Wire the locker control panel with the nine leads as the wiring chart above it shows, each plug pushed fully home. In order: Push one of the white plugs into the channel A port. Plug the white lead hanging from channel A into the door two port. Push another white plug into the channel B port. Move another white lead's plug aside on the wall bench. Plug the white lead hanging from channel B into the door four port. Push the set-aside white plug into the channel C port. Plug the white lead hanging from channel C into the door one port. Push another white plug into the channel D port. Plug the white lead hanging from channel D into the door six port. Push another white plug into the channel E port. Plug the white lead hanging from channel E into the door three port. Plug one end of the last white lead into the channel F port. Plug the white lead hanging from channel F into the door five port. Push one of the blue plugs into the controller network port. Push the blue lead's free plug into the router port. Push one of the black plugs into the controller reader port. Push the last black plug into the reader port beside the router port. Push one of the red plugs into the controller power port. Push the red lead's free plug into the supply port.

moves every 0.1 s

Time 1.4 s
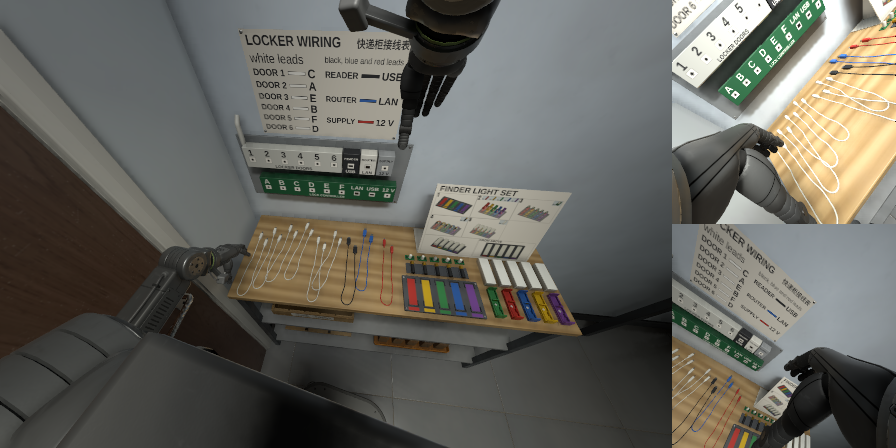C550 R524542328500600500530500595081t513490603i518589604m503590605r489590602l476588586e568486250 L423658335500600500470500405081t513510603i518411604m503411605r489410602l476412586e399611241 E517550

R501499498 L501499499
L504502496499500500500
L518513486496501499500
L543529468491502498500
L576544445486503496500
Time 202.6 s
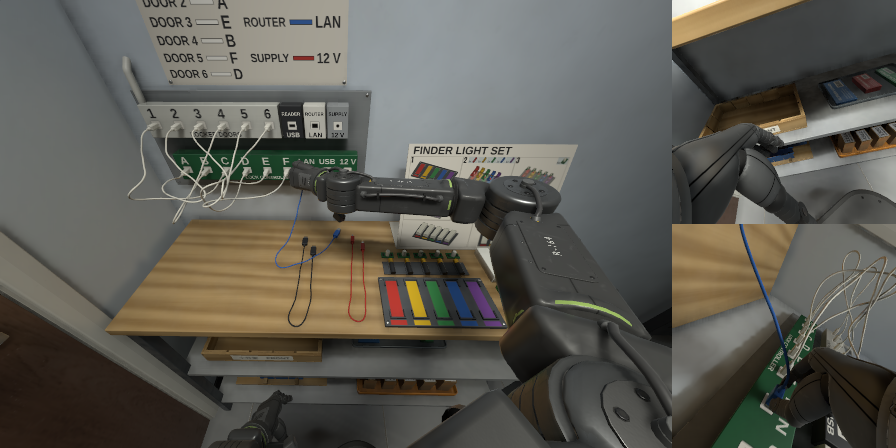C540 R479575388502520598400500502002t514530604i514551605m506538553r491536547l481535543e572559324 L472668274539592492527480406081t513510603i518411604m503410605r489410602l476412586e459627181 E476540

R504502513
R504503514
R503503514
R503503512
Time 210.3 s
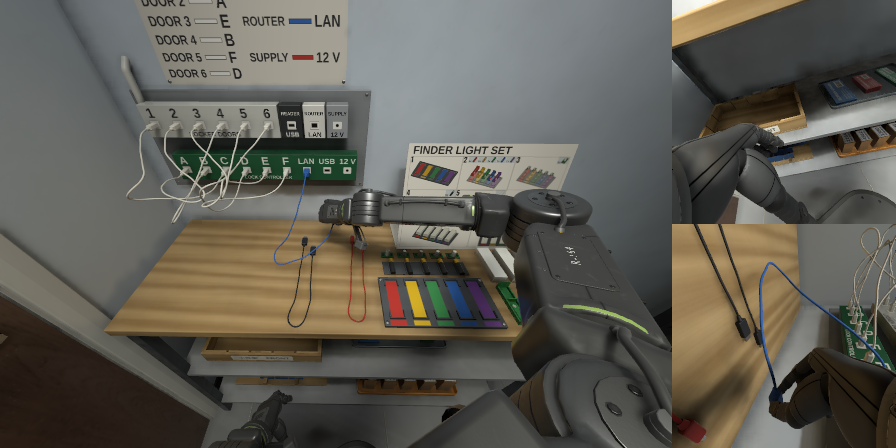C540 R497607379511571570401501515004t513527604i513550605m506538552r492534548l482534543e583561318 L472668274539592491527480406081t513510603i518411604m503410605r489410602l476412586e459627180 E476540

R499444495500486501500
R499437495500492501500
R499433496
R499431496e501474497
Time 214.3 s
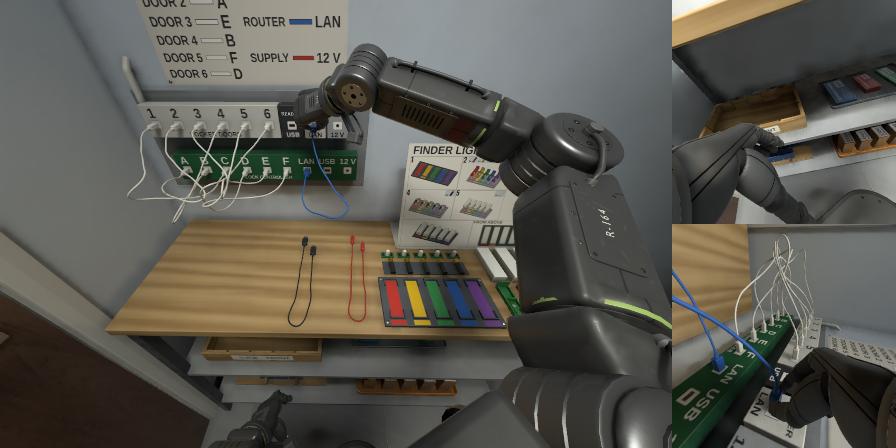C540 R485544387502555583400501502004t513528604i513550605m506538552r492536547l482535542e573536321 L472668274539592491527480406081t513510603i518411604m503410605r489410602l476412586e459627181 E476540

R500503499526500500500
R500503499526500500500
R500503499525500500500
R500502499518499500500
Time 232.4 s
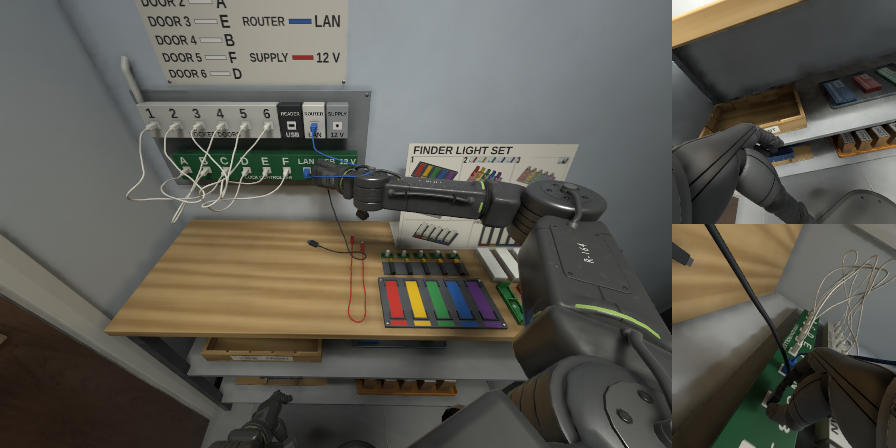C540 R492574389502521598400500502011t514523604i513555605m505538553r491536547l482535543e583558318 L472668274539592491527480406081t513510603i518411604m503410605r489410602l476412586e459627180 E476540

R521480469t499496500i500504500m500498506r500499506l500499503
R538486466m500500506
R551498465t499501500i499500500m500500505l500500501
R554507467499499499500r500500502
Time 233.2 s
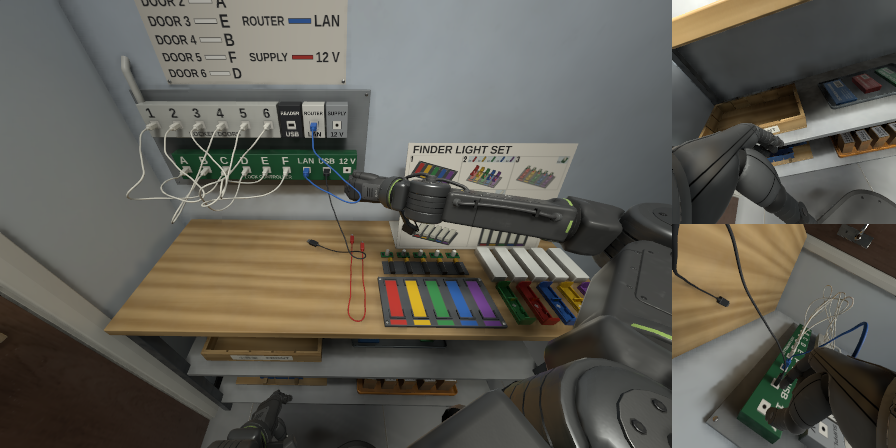C540 R513576372494528596400504492016t513520604i512559605m505536562r491534555l482533548e605556299 L472668274539592491527480406081t513510603i518411604m503410605r489410602l476412586e459627181 E476540

R505537496486481495500r500499501l500500501
R503538497486482495500
R502538498486482496500l501500501
R501538498486483496500
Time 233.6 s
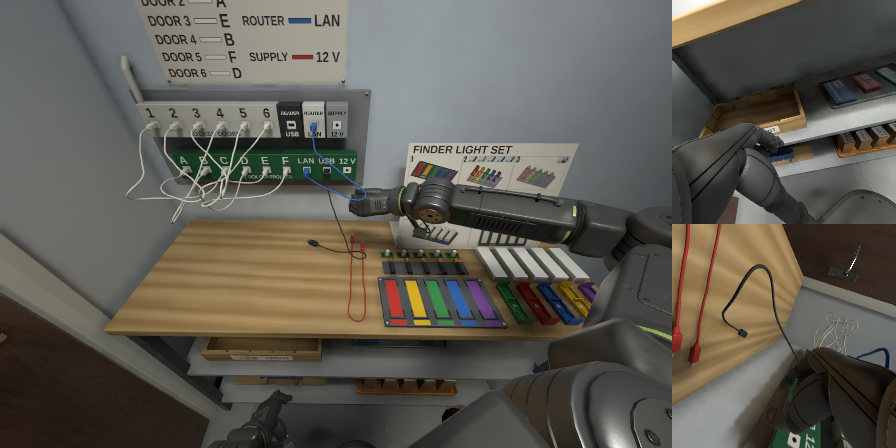C540 R514589371477544587404507471016t513520604i512559605m505536562r491534556l482533549e605556298 L472668274539592491527480406081t513510603i518411604m503410605r489410602l476412586e459627181 E476540

R501538498486482496500
R501539498486482495500
R499539497486480495500e485505518
R498538497486480495500
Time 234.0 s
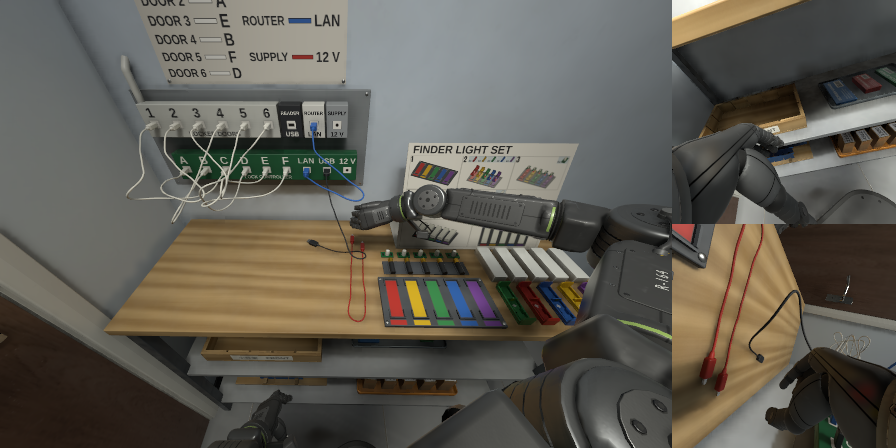C540 R514603370464558573412506452016t513520604i512559605m505536562r491534556l482533549e602557302 L472668274539592491527480406081t513510603i518411604m503410605r489410602l476412586e459627181 E476540

R493535498486480496500
R487532499487480496500
R472526501490480497500
R456520503495480498500e455518534
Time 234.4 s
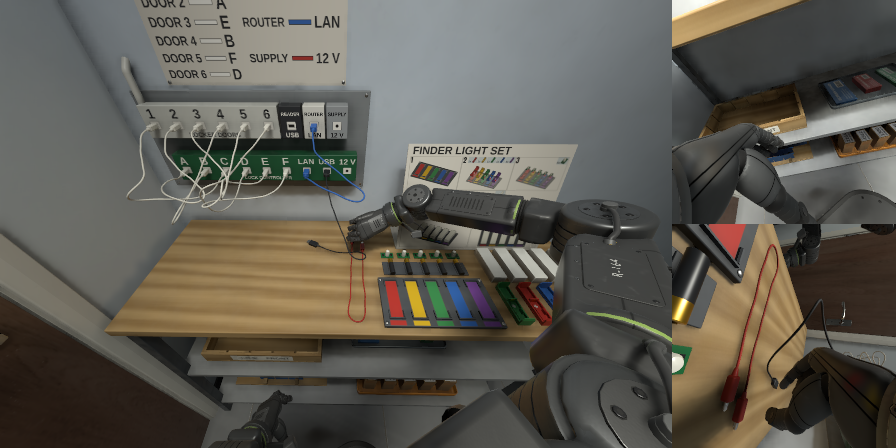C540 R511615370452569554426501433016t513520604i512559605m505536562r491534556l482533549e594561311 L472668274539592491527480406081t513510603i518411604m503410605r489410602l476412586e459627180 E476540

R442514504498481499500e448524533
R436509504500482499500e444526530
R443505503500485499500
R455503502500489500500
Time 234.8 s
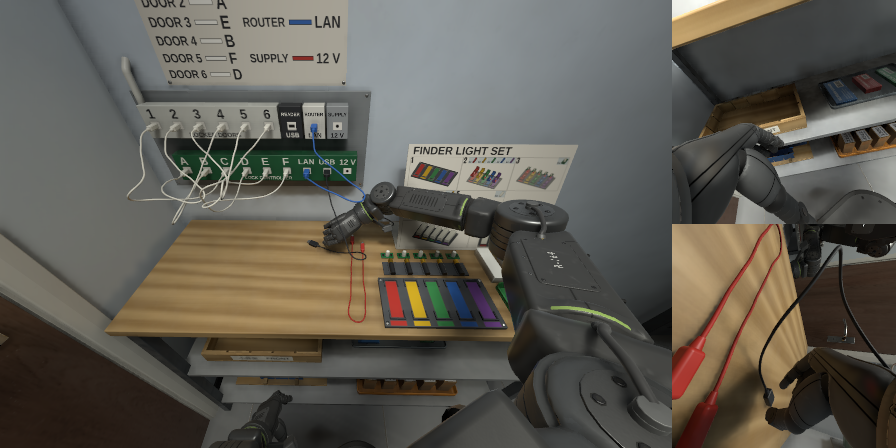C540 R492619371443571541442500419016t513520604i512559605m505536562r491534556l482533549e577568321 L472668274539592491527480406081t513510603i518411604m503410605r489410602l476412586e459627180 E476540

R471501501500493500500
R483500500
R491499500501498500500
Re495506501
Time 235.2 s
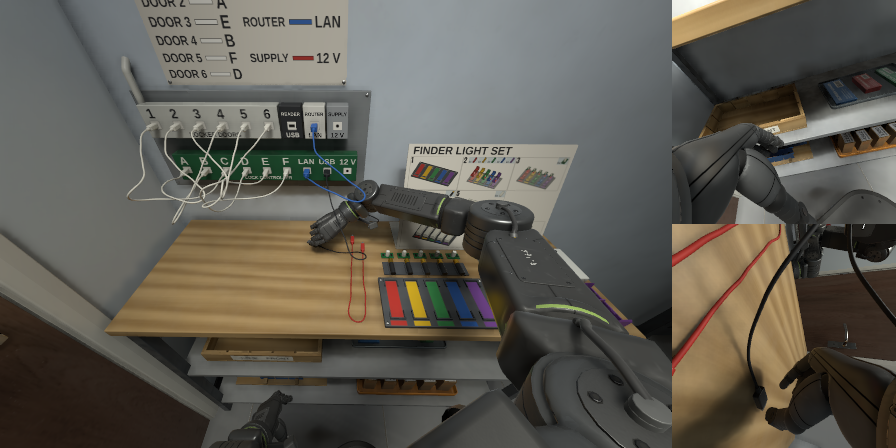C540 R484620372440571537447500415016t513520604i512559605m505536562r491534556l482533549e569570324 L472668274539592491527480406081t513510603i518411604m503410605r489410602l476412586e459627180 E476540

hold
hold
hold
hold
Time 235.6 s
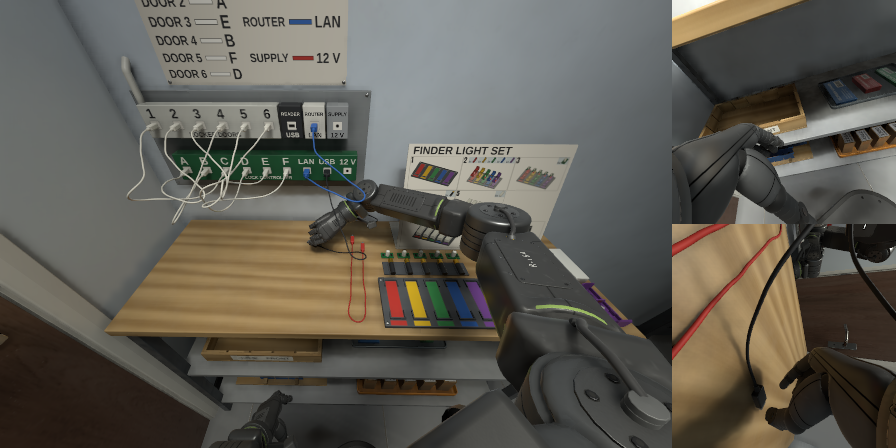C540 R484620372440571538447500415016t513520604i512559605m505536562r491534556l482533549e569571324 L472668274539592491527480406081t513510603i518411604m503410605r489410602l476412586e459627180 E476540

R499506500500497500500
R498513501500495500500
R498517501500495500500
R498516500
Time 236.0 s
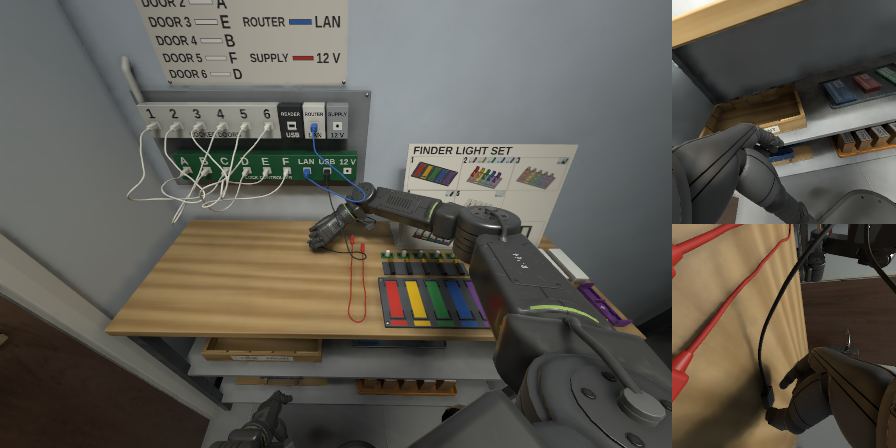C540 R483624372438571535451500413016t513520604i512559605m505536562r491534556l482533549e566573324 L472668274539592491527480406081t513510603i518411604m503410605r489410602l476412586e459627180 E476540

R499510499
hold
hold
hold
Rt500505500i500494500
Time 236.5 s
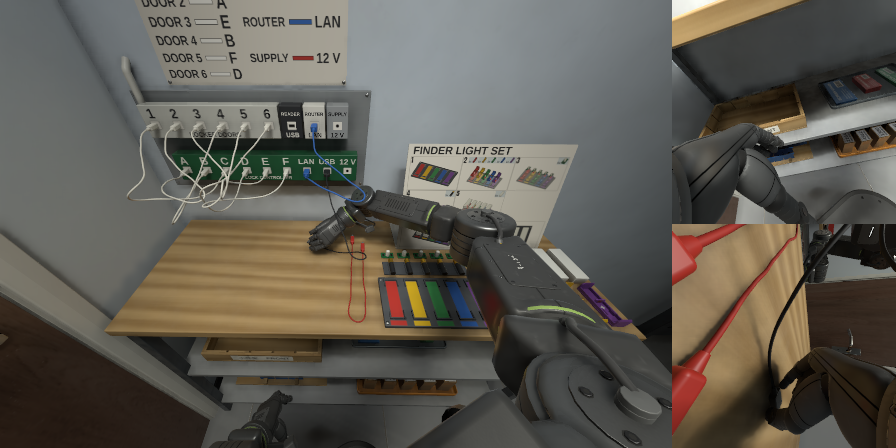C540 R483626372438571534452500413016t513520604i512559605m505536562r491534556l482533549e565575324 L472668274539592491527480406081t513510603i518411604m503410605r489410602l476412586e459627180 E476540

hold
Ri501494500
Rt500504500i501494500
Rt500504500i501494500
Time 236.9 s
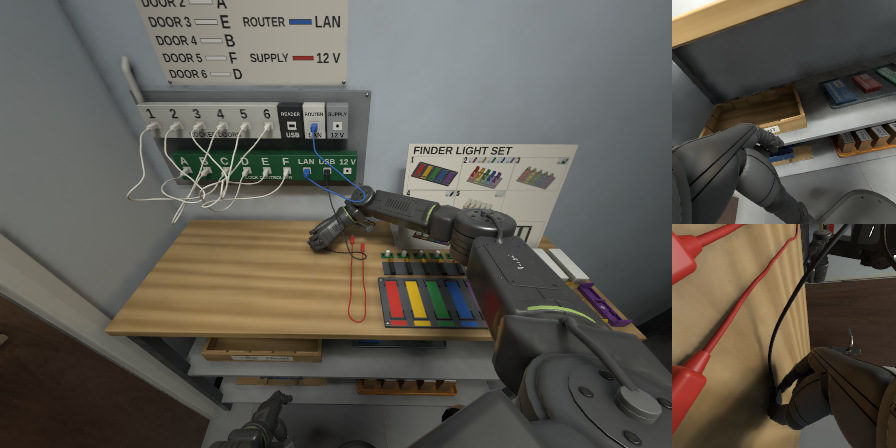C540 R483626372438571534451500413007t513525605i513552606m505536562r491534556l482533549e565575324 L472668274539592491527480406081t513510603i518411604m503410605r489410602l476412586e459627180 E476540

Ri500494500
Rt500503499i500496498
Rt500508498i501492497m500500498r500500498l500500499
Rt501511496i502490495m500500497l500500498
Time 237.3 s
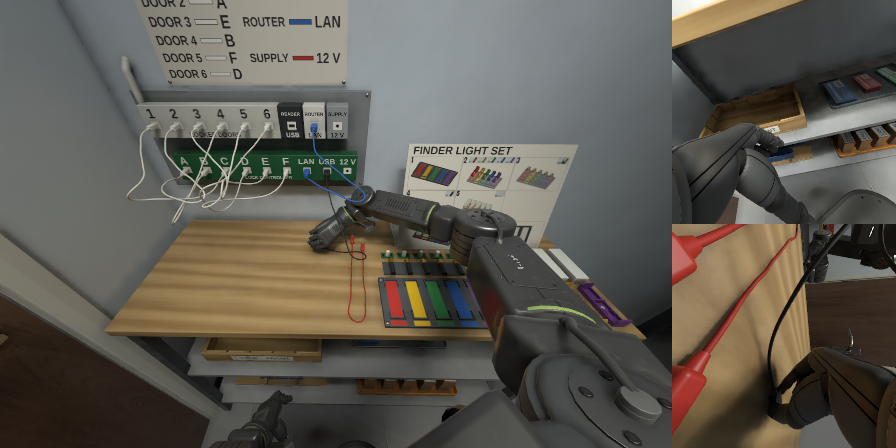C540 R483626372438571534451500413006t513525605i513551605m505536562r491534555l482533549e565575324 L472668274539592491527480406081t513510603i518411604m503410605r489410602l476412586e459627180 E476540

Ri502490497r500500497
Rt501512497i502490497m500500497l501500498
Rm500500497r500500498l501500498
Rt501511497i501489496r500500498
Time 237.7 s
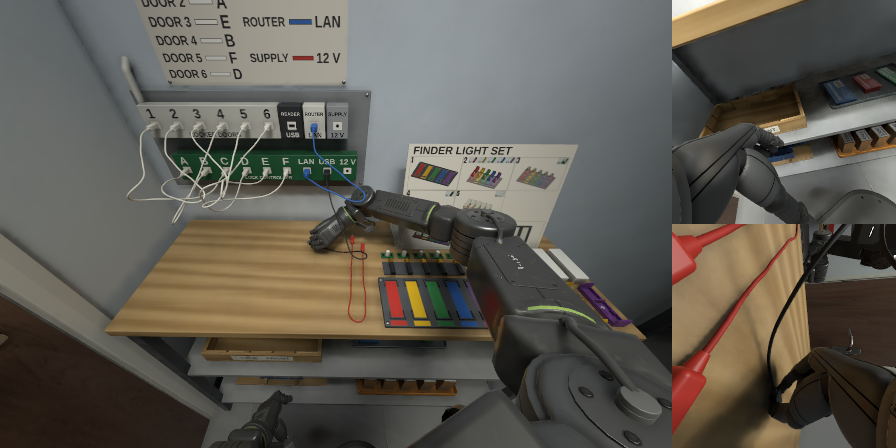C540 R483626372438571534451500413005t513526604i514551606m505537558r491533552l482533546e565575324 L472668274539592491527480406081t513510603i518411604m503410605r489410602l476412586e459627180 E476540

hold
Rm500500497r500500498l500500498
hold
R500497498
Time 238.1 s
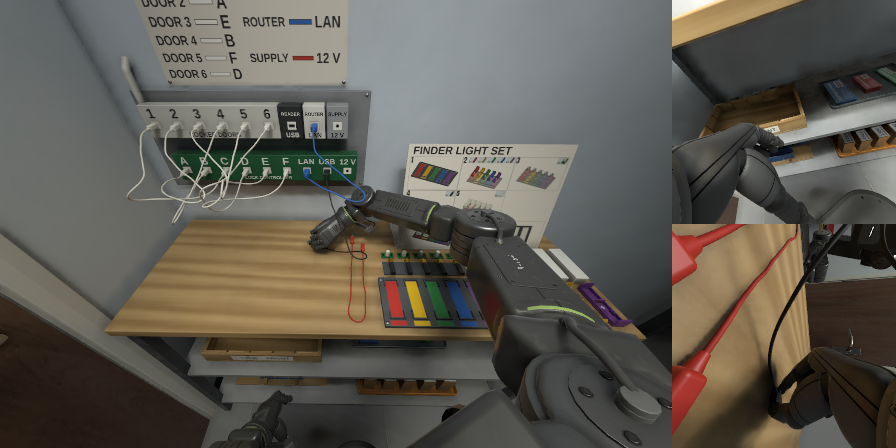C540 R483626372438571534451500413005t513526604i513550605m506537555r492533550l482533545e565575324 L472668274539592491527480406081t513510603i518411604m503410605r489410602l476412586e459627180 E476540

R502485497m500500498r500501498l500501499
R505473495500501500500
R511472496500507500500
R517478497500514500500m500501499r500501498l500501499
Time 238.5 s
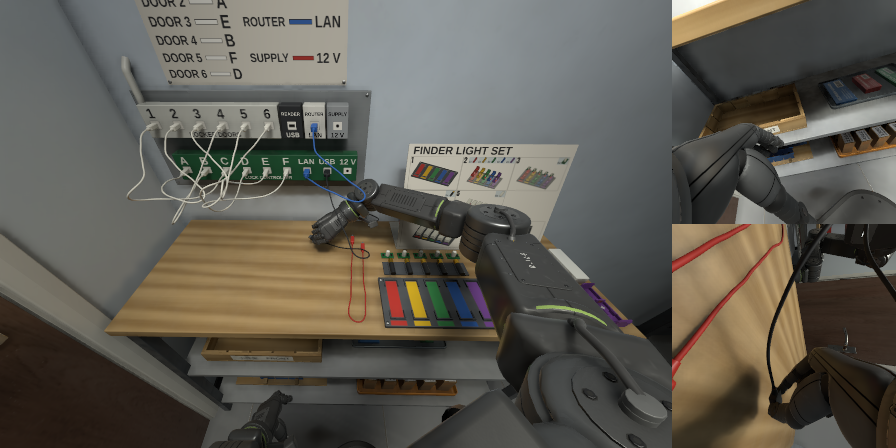C540 R485619372440571537448500415005t513526604i513550605m506537553r492534549l482534544e569572323 L472668274539592491527480406081t513510603i518411604m503410605r489410602l476412586e459627180 E476540

R524487499500520500500
R528491501500523500500
R531493502500524500500
R532494502500524500500
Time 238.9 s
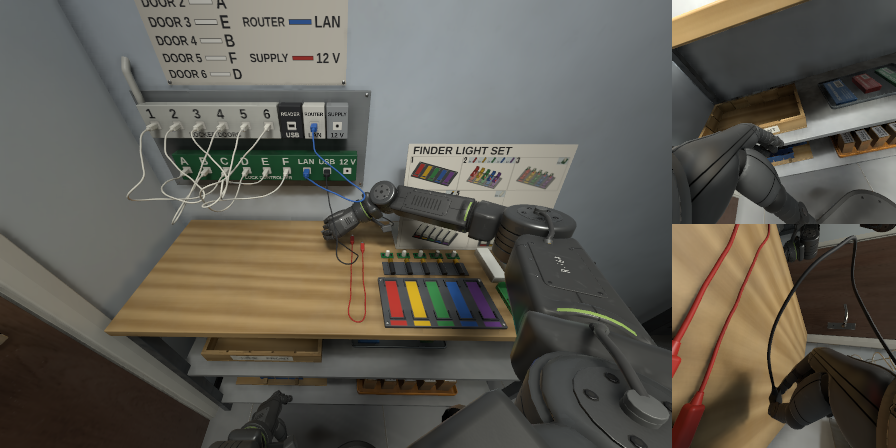C540 R495616373451571551428501430006t513526604i513550605m506538553r492535547l482535543e581569318 L472668274539592491527480406081t513510603i518411604m503410605r489410602l476412586e459627180 E476540

R532494502500524501500i502490497r500501500
R532494502500524501500
R531494503500525500500
R531494503500525500500
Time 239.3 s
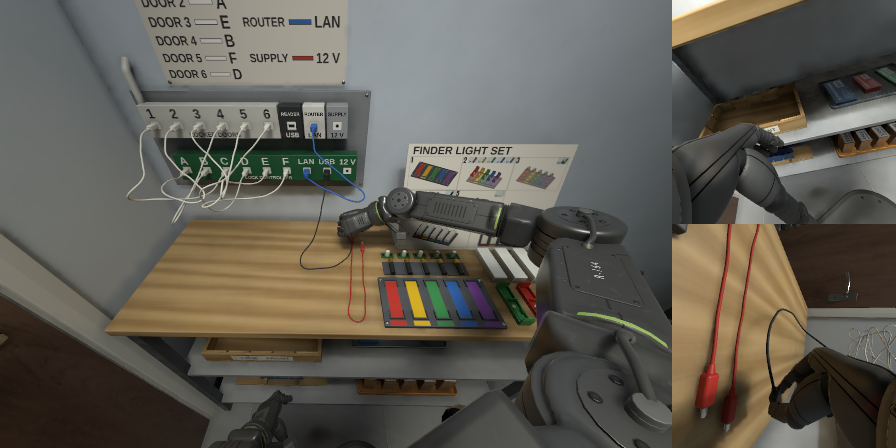C540 R506615374467571562412501453006t513526604i514551606m506538553r492536547l482535543e591565312 L472668274539592491527480406081t513510603i518411604m503410605r489410602l476412586e459627180 E476540

R531494503500525500500e522484483
R531493503500524500500e520482484
R530492502500524500500e518485484
R529490502500524500500e516490484
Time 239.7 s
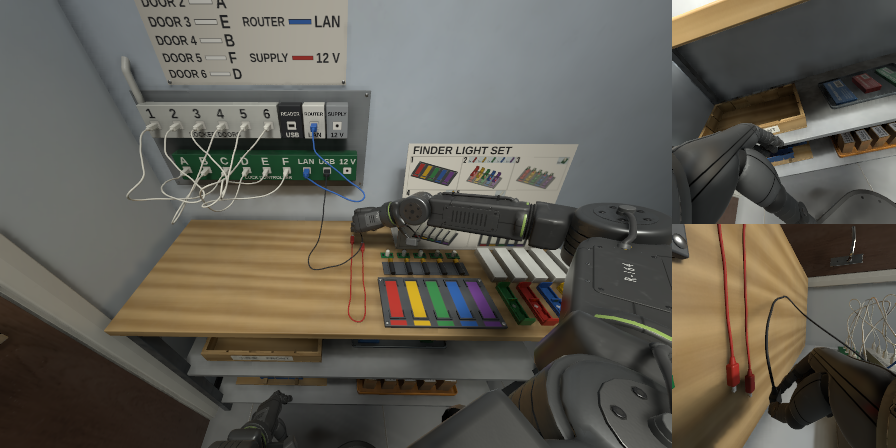C540 R516612376485571569402501478006t513526604i514551606m506538553r492536547l482535543e598560307 L472668274539592491527480406081t513510603i518411604m503410605r489410602l476412586e459627180 E476540

R526485502500524501500e515493485
R524476502501522501500
R518460502501516500500
R512445501
